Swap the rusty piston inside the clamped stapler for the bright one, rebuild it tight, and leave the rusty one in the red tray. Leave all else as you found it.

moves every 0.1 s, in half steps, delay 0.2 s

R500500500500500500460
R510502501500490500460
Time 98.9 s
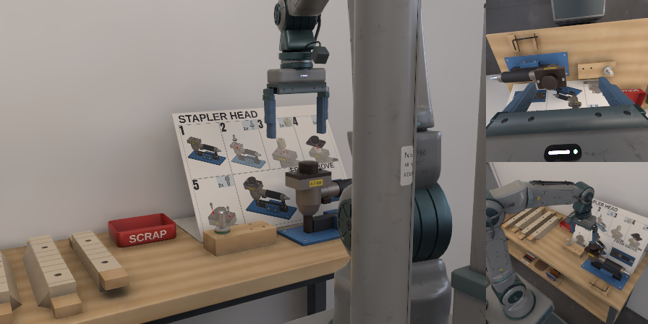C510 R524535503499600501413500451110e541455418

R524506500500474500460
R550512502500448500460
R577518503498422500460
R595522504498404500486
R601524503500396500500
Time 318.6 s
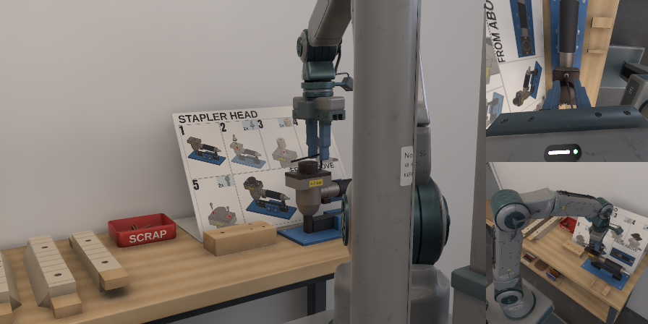C510 R536549517500600500561500421028e546459435

R491500493500498500500
R483498485
R472496474500496500500
R463496467500494500500
R461498465500494500500
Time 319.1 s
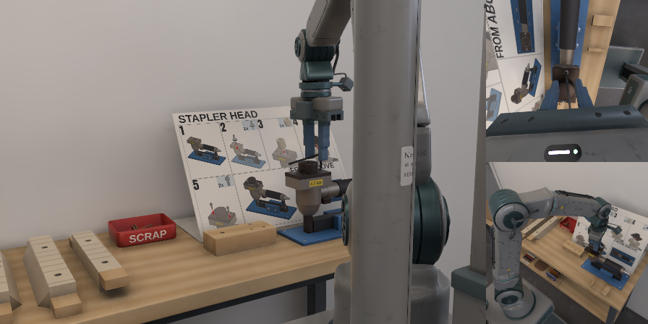C510 R534549515500600500562500421028e545458432

R465500469500496500500
R476508478
R487512489
R496510496
hold
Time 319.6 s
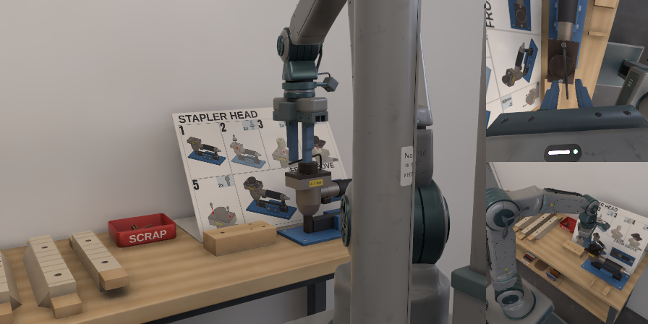C510 R525550508500600501565500424028e543457428

hold
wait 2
R500500500500502500486
R498500502
R498498502500502500500
hold
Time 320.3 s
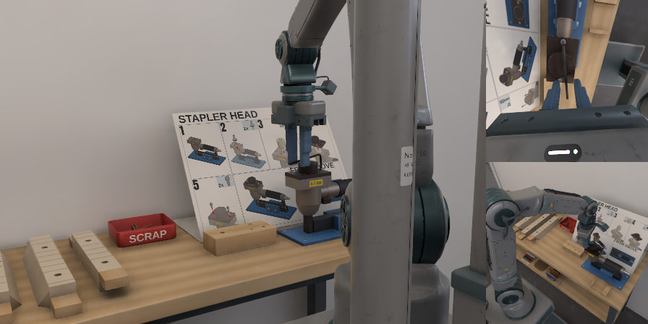C510 R525551507500600500564500423014e543457428

hold
R500500500500500500486
hold
R500500500498500500500
R500500500496500502500
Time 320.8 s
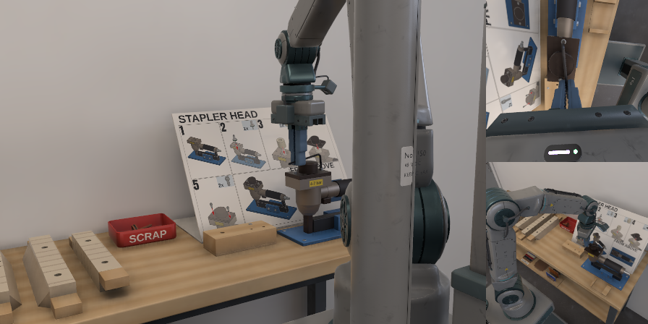C510 R525550508500600500564500423003e543457428

R500498500495500507500
R502496500495500508500
R502496502495500508500
R500496502493500507500
R500496502493500507500
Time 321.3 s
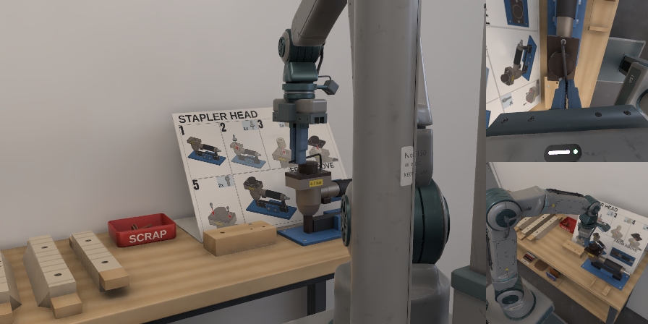C510 R525549508496600497564500423003e544458430

hold
hold
R500500500
hold
R498500502500506502500
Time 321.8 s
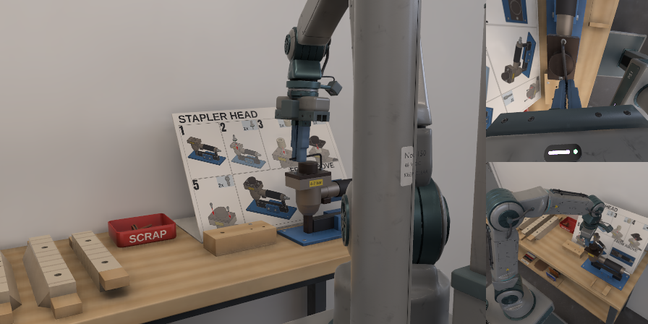C510 R525549508492599493564500423003e544458431

R491500513500528500500
R482502526500554500500
R481502534500566500500
R485502537502568500500
R490502541502568500500e502508522
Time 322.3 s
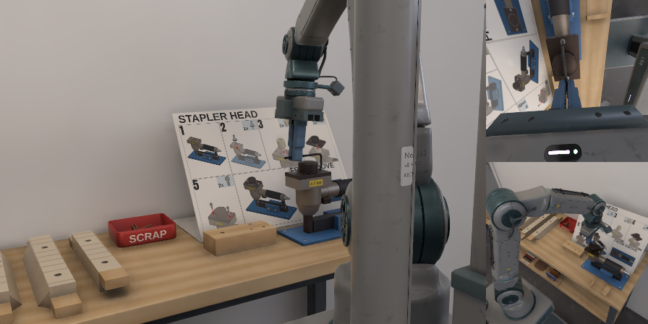C510 R522549513490599496529499404003e544459434

R494502543502568500500
R500500544502570500500
R506500544502570500500
R510502541502570500500
R516502541504570500500
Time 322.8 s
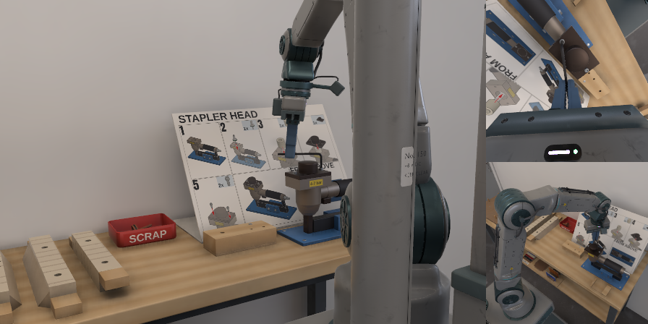C510 R522549522490599502474499403003e543461440

R521502538504570498500
R525502538502572498500
R531502533502572498500
R535502531502572498500
R541502527502572498500
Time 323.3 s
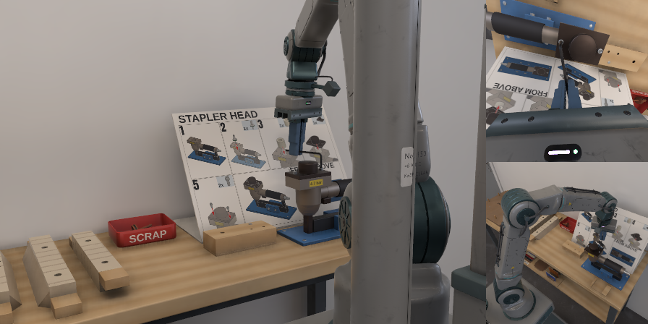C510 R527549531493599508422499437004e542463443

R544502522502572498500
R548502516502572498500
R551502512502572498500
R555502505500572496500
R556502497500572496500
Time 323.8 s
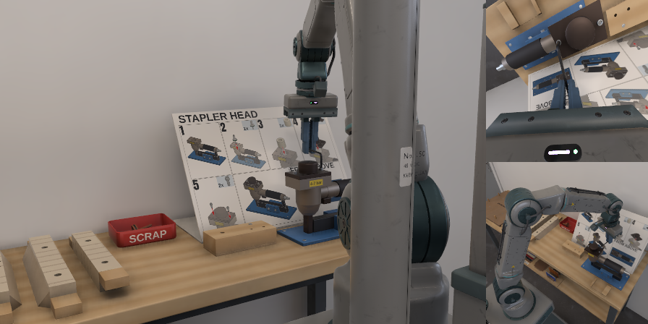C510 R535549535498599511400499495005e540463445

R555502491500572496500
R555500483500574496500
R552500477498574496500
R548500470498572498500
R545500464498572498500
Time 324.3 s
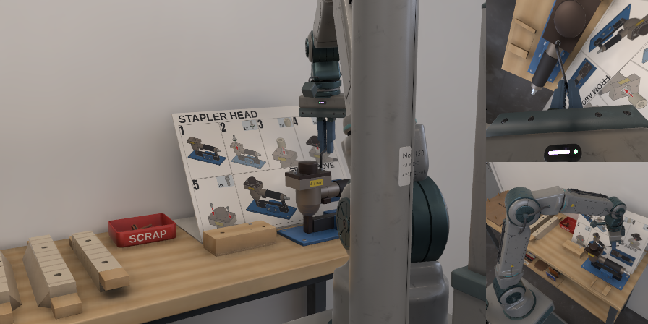C510 R545549534505599510416499555005e539463444

R540500458498572496500
R534500453496572496500
R530500449496572498500
R523500446496572498500
R515500442494572499500
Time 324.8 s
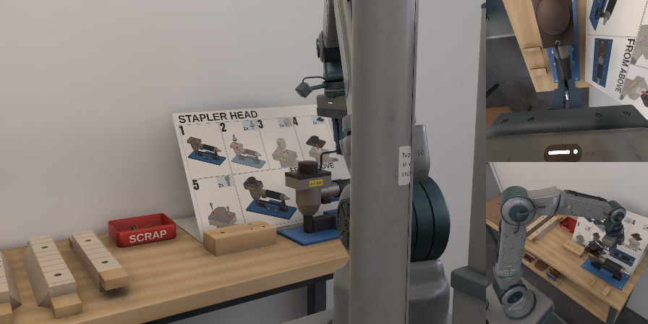C510 R553549527509599506465497594005e539461439

R507500441494572499500
R501500442494568499500
R496500454494544501500
R495500470494518501500
hold
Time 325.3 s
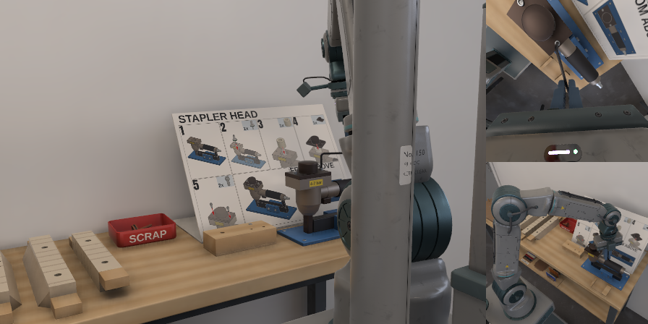C510 R555549518511599501520497598006e538459434

hold
R497500486492486501500
R498500496492466501500
R499502506494460501500
R497502514496462500500
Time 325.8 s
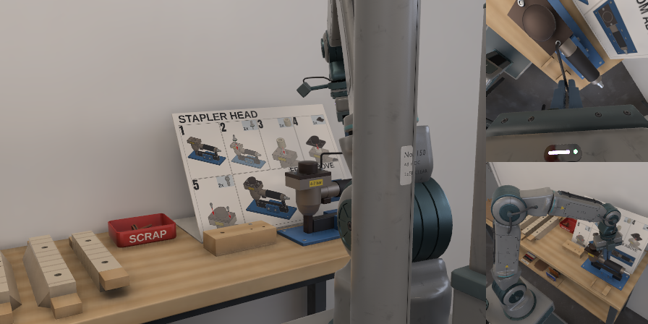C510 R555549519511599501503499600003e538460436

R497502512498476500500
R498502504
R500502500500498502500
hold
hold
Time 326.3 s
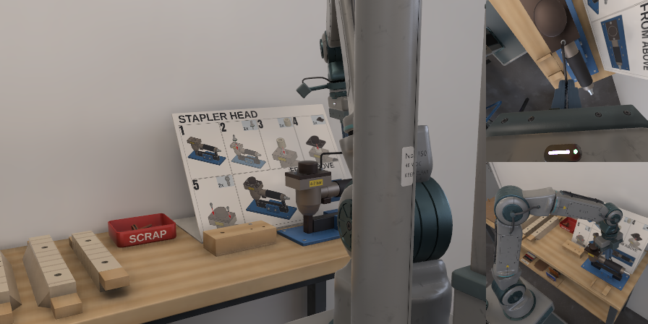C510 R555549521511599502489500599003e538460437

R498500500
R498498500
R498492500500500498500
R498486502500498496500
R497484508500484498500
R496486520500464500500
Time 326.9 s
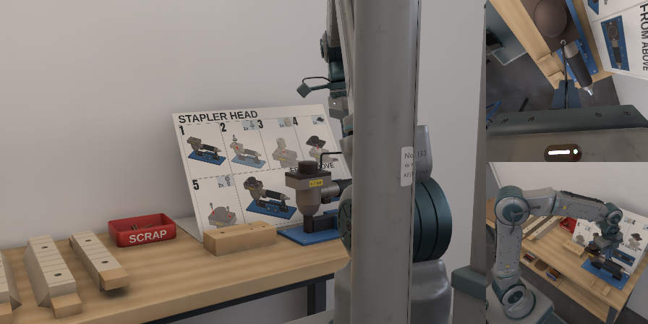C510 R554548521512599501488500599003e538460437

R489480533500436500500
R478474544500412500500
R462478542500398500500
R445484535500394502500
R432492522500394502500
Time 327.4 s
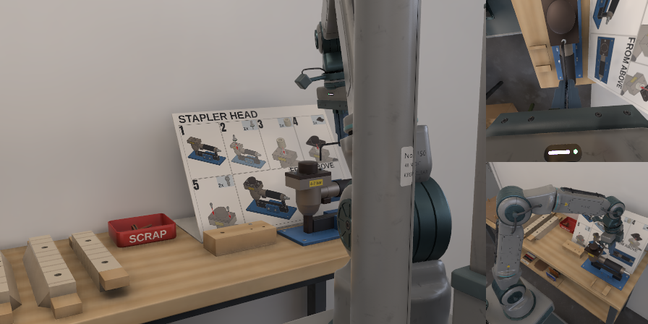C510 R549542530509599508430500572003e539461439

R422498509500394502500
R417500495500392500500
R416500483500392500500
R419500469500392502500
R422500461500394502500
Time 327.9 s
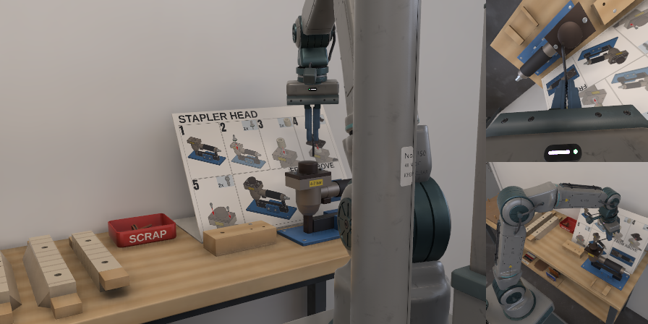C510 R528541531498599512402500479003e539461439

R429500450498394500500
R437498441498392500500
R448500434498392502500
R460502431500394502500
R478510434500396500500
